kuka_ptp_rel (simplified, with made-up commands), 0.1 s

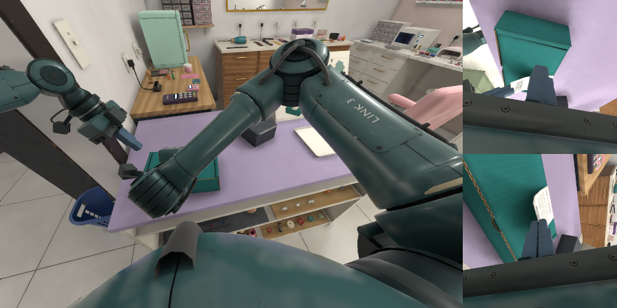R joints 102 -2 -110 115 -131 98 39, 425 42 121, 80 -9 -59, 58 -9 81, 0. L joints 101 46 -98 89 117 -76 -58, 499 167 151, -5 -40 -92, 99 -14 0, 0. Torso joints 329. Base. Head -14 46. Camera 108 -20 458, 68 -17 -72, -25 -97 0

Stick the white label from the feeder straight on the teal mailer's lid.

R: PTP_REL {A1 -0.78, A2 -0.49, A3 -0.75, A4 -0.04, A5 -0.67, A6 0.17, A7 0.81}
L: PTP_REL {A1 -1.05, A2 -2.77, A3 0.52, A4 0.03, A5 -0.47, A6 1.56, A7 2.60}
L: GRIP(0.3)
